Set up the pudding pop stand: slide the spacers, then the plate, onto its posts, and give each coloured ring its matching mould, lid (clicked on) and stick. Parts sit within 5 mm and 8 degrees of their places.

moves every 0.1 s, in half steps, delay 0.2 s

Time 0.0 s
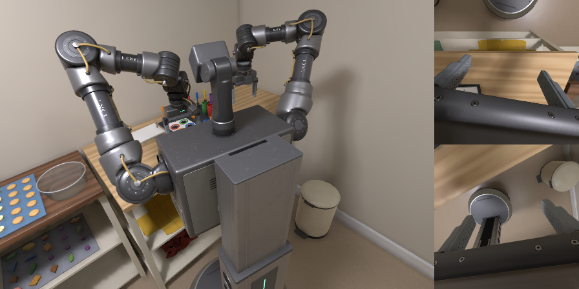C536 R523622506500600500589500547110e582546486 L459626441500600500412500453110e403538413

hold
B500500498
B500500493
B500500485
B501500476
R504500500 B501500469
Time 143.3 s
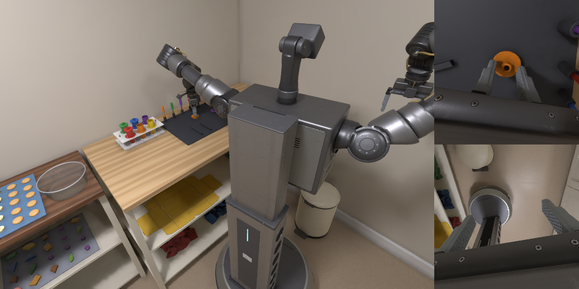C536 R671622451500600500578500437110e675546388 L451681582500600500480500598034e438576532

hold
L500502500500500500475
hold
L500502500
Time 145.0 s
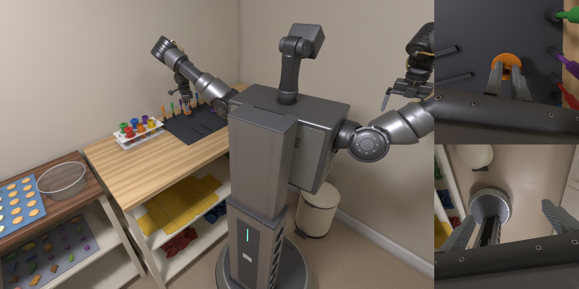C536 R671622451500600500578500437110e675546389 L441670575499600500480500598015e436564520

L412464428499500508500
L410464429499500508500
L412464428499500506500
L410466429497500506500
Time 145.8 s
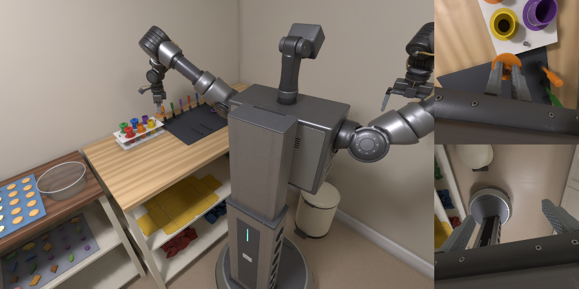C536 R671622451500600500578500437110e675546388 L406655547489599498480500598015e434551497

L426498441
L452512461
L476518480
hold
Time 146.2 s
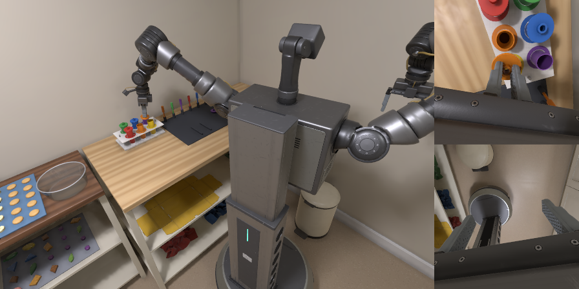C536 R671622451500600500578500437110e675546388 L389651533484599497480500598015e432550490

hold
L502500500
hold
hold
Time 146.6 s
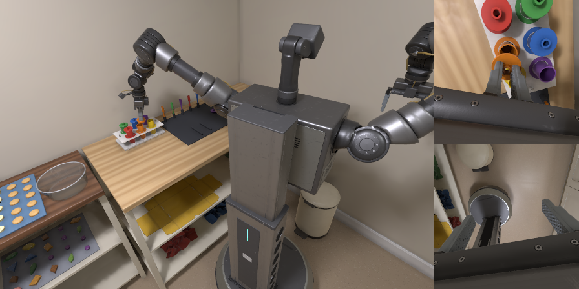C536 R671622451500600500578500437110e675546388 L384654530483599496480500598015e431552489

hold
L492510499
L484520498500500502500
L484526498
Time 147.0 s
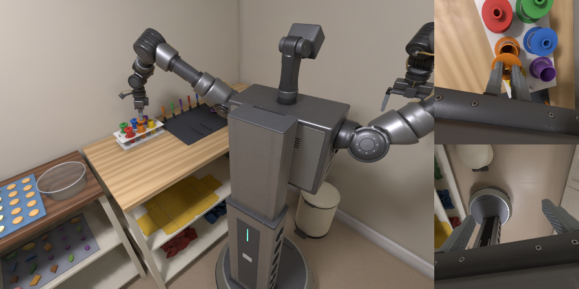C536 R671622451500600500578500437110e675546388 L384654530483599496480500598015e431552489

L490524499
L494514499
L496506498
L494502499
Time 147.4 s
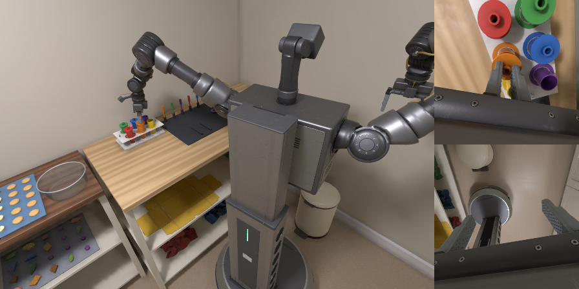C536 R671622451500600500578500437110e675546388 L381659529483598496480500598015e428555490

L492502499
L494502499501500492500
L496504498504500483500
L498506498506500475500
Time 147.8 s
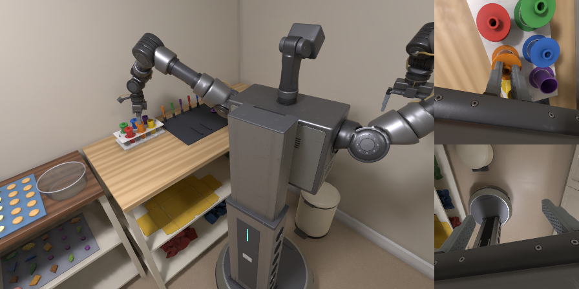C536 R671622451500600500578500437110e675546388 L380659529483598497480500598015e428556490

L500506500506500475500
L500502500502500484500
hold
L502500500500500498500
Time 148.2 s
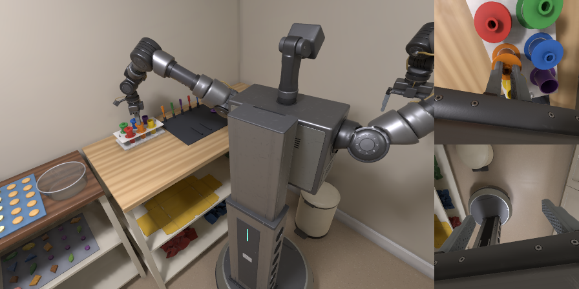C536 R671622451500600500578500437110e675546388 L380660529498600500480500598015e425559489

hold
hold
L498508500
L498516500
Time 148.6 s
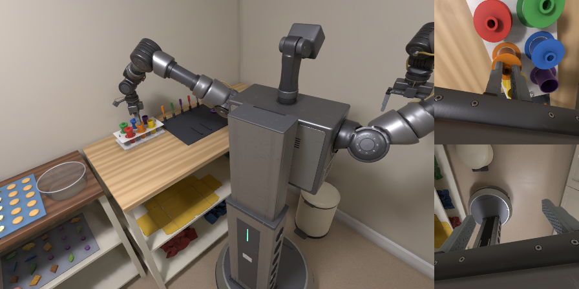C536 R671622451500600500578500437110e675546388 L380660529500600500480500598015e425560490

L498520500
L498528502
L496532502
L496534502
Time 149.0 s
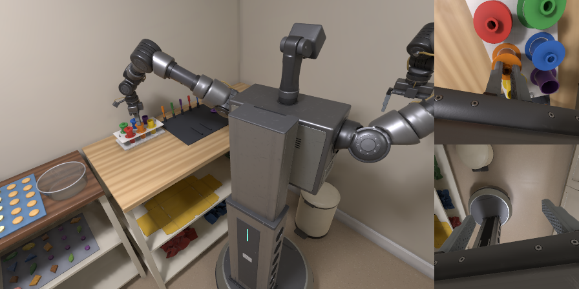C536 R671623451500600500578500437110e675546388 L380661529499600500480500598015e424561490

hold
hold
L498524502
L498514502
L500508502
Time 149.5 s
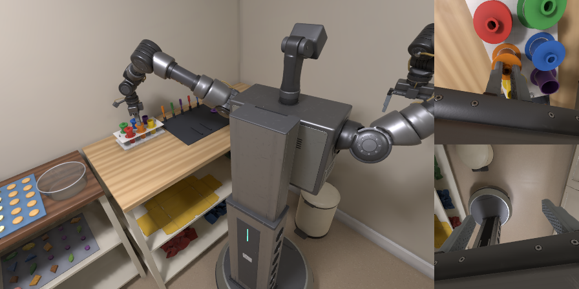C536 R672623450500600500578500437110e676546388 L380661529499600501480499598015e424562490

L500502502498500500519
hold
L502500500500500500500
hold
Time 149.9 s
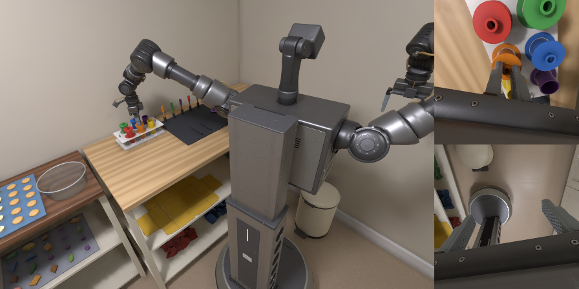C536 R671622451500600500578500437110e675546388 L380661529500600500480500598015e424561490

L500498500
L500482500
L502460502
L513426509
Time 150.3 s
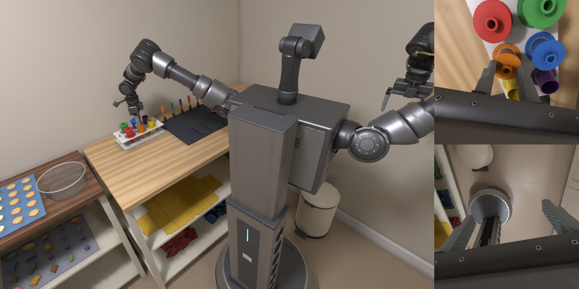C536 R671622451500600500578500437110e675546388 L380661529500600500480500598034e424561490

L530406519
L556414537
L578442552
L593476565e534466519
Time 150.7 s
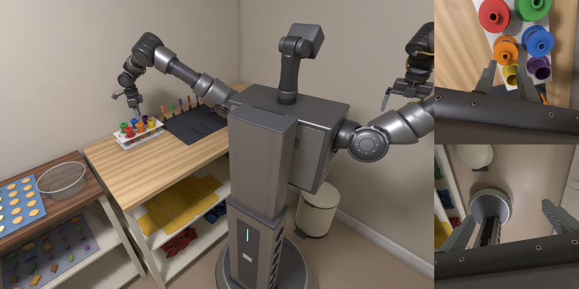C536 R671622451500600500578500437110e675546388 L382649531500600500480500598034e429553489

L597502569
L599522568
L599532566
L599536566
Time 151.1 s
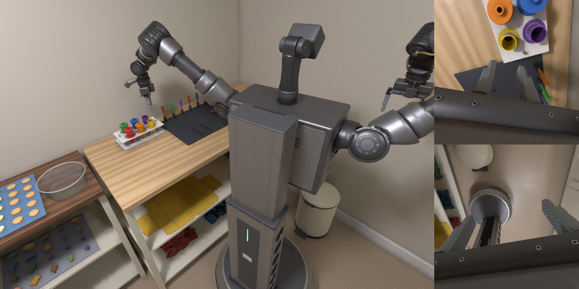C536 R671622451500600500578500437110e675546388 L399642542499600500480500598034e436546492

L597538567
L597538567
L595538567
L597538567
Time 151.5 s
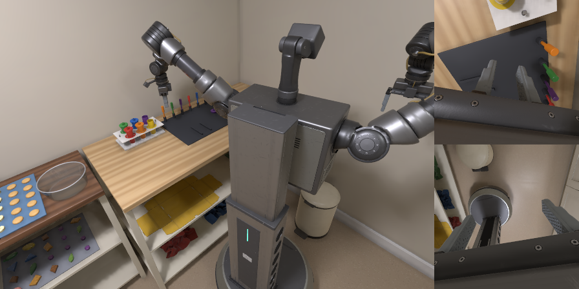C536 R671622451500600500578500437110e675546389 L419648555499600499480500598034e437548500

L597538567
L597538567
L597538567e528532576
L597540567e534532577
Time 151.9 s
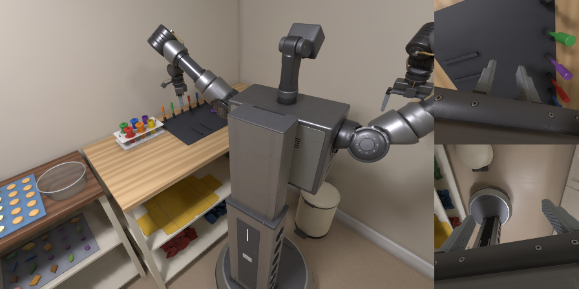C536 R671622451500600500578500437110e675546388 L436655567499600499480501598034e439553513

L597538565
L597540565
L595540565
L593544565
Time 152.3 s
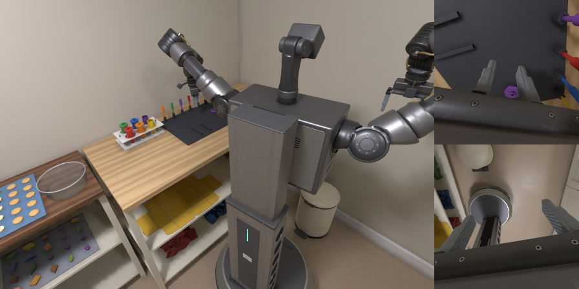C536 R671622451500600500578500437110e675546388 L458663581499600499480501598034e446560529

L587544562
L567540546
L543532530
L520520514
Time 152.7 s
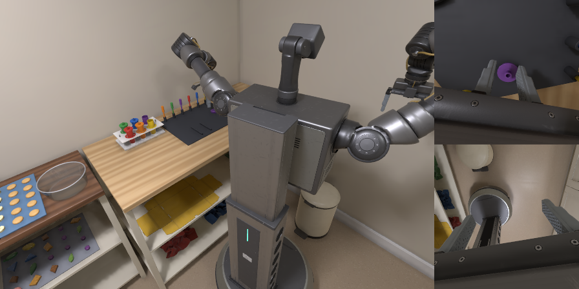C536 R671622451500600500578500437110e675546388 L476672594499600499480501598034e458568544

hold
L500500500
hold
hold
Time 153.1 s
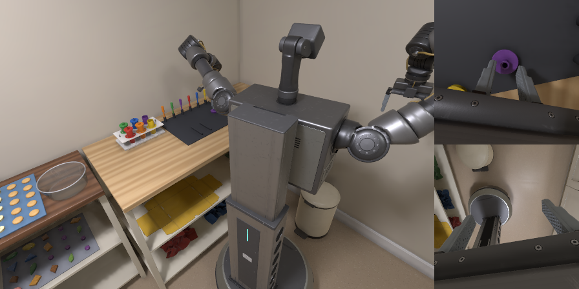C536 R671622451500600500578500437110e675546389 L482677597499600499480501598034e463571548

L502508498
L504516498
L504522498
L502522498
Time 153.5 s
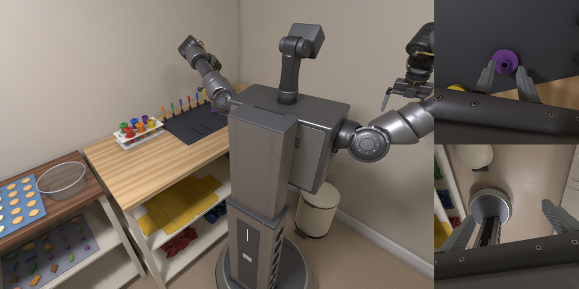C536 R671622451500600500578500437110e675546388 L482677597500600500480500598034e462572548

L500520498502500500500
L500514500
hold
hold
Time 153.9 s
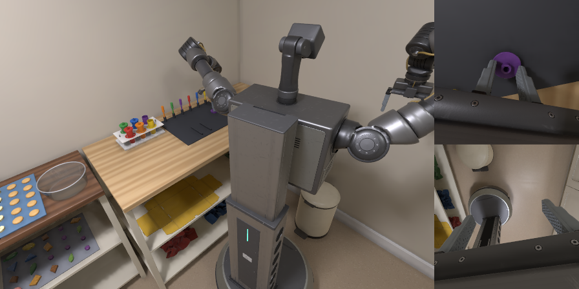C536 R671622451500600500578500437110e675546388 L482681597500600500480500598034e462574550

L500500500500500500476
hold
hold
hold
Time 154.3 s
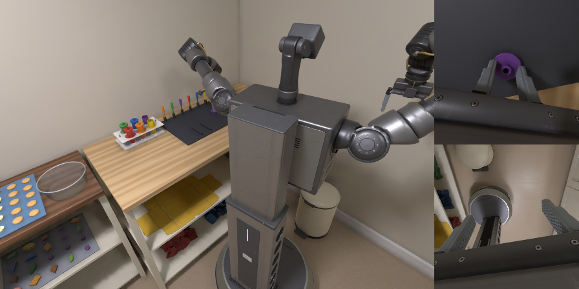C536 R671622451500600500578500437110e675546388 L482682597500600500480500598028e462575550

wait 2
L500498500
L500482500500500500490
L498466498e501474488
L489454493
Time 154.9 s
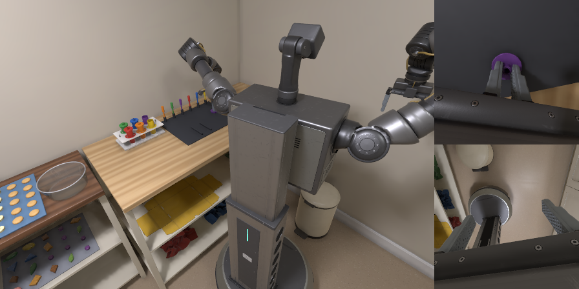C536 R671622451500600500578500437110e675546388 L482682597500600500480500598015e462575550

L472450485
L443452472498500502500
L416458460498500504500
L399462452499500506500
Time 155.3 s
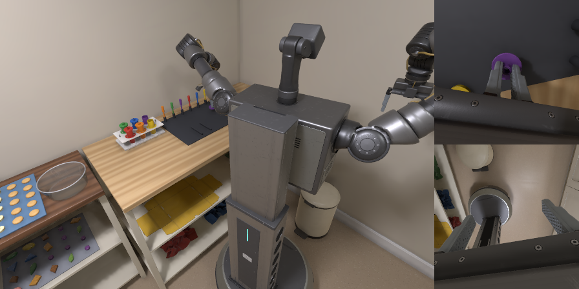C536 R671622451500600500578500437110e675546389 L479673595500600501480499598015e460569546

L396462450499500506500
L396462450497500506500e464466443
L394464450497500508500e472464444
L394466450e476466446
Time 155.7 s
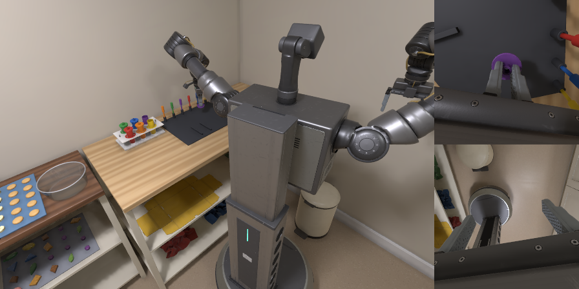C536 R671622451500600500578500437110e675546389 L459665586497600500480499598015e449564535

L396466450499500506500
L394464450499500506500
L394464450499500506500
L397466452499500506500
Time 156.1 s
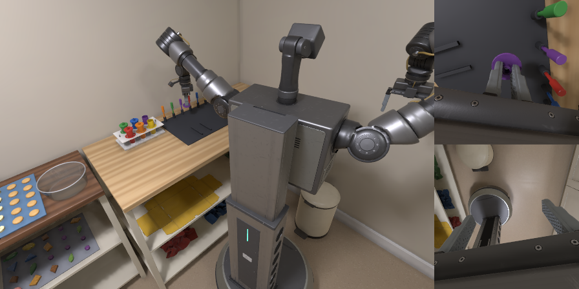C536 R671622451500600500578500437110e675546388 L438659577493600499480500598015e444557524

L397466452499500506500
L395466452499500508500
L393468451499498508500
L394474450497498508500
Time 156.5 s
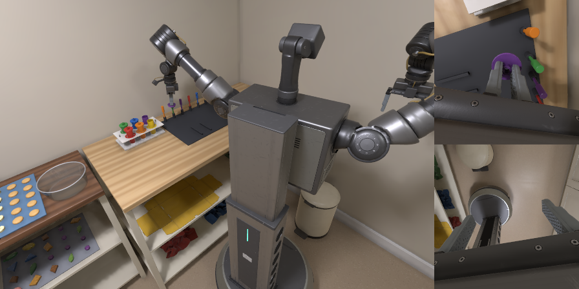C536 R671622451500600500578500437110e675546388 L420653569490599498480500598015e440553514

L393482451497500508500
L399498452
L409516457500500504500
L439532470
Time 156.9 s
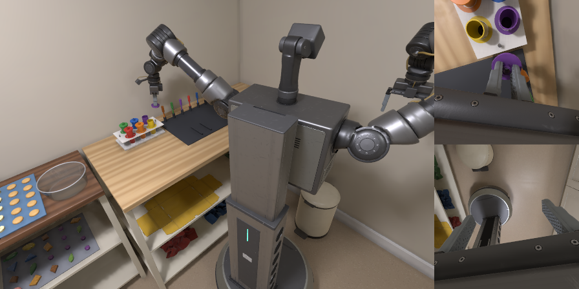C536 R671622451500600500578500437110e675546388 L397647558484599497480500598015e438552509

L469538487500500502500
L492526497
L500510500
L502500500
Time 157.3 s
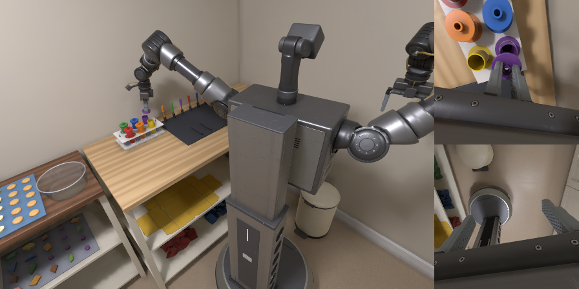C536 R670622451500600500578500437110e675546388 L386653553484599497480500598015e433557507

hold
hold
L492512499
L484522500498500500500
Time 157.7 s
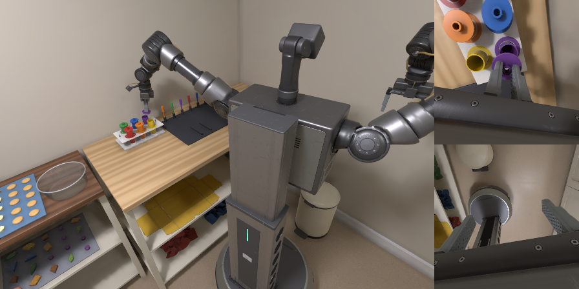C536 R671622451500600500578500437110e675546388 L386654553483598497480500598015e433557507

L484526500
L490520499
L494514497
L496506496
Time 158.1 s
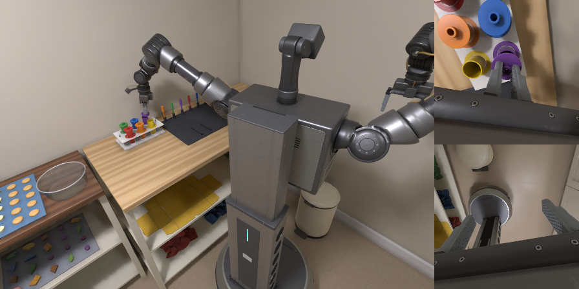C536 R671622451500600500578500437110e675546388 L383657553483598496480501598015e432560509

L494502497
L494500499
L494502499503500492500
L496504500504500483500
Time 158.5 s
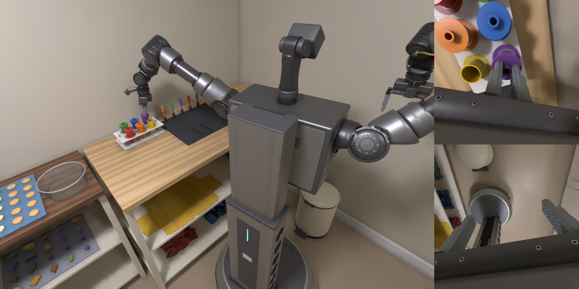C536 R671622451500600500578500437110e675546389 L382659552483598496480500598015e431562509

L498506500506500477500
L500506500506500475500
L500504500504500483500
L500500500
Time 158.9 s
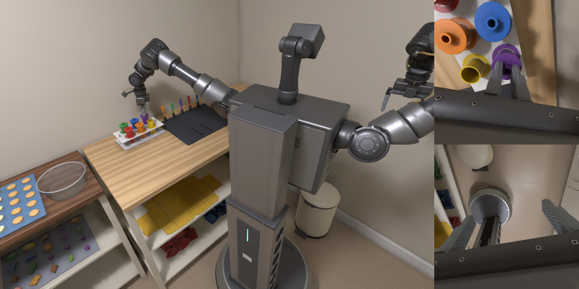C536 R671622451500600500578500437110e675546388 L381660552494600499480500598015e429564508

hold
hold
hold
L500508500
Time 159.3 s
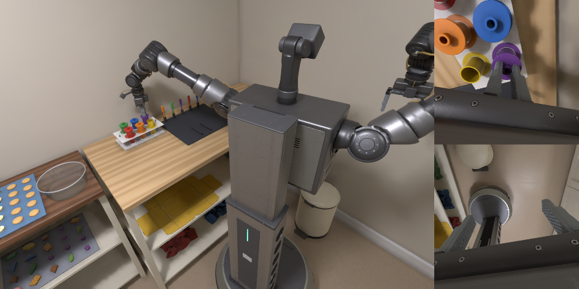C536 R671622451500600500578500437110e675546388 L381660552500600500480500598015e427567508

L498516500
L498522500
L498528502
L498532502
